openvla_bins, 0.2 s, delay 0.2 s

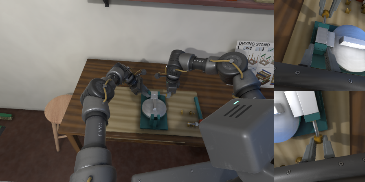R 189 23 1001, -3 67 74, 5 -74 67, 18. L 65 14 1000, 67 52 53, -5 74 -67, 28. Base. Camera 806, 4 -67 -74

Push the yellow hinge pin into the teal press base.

117 127 127 128 128 128 1 128 128 128 128 128 128 0 128 128 128
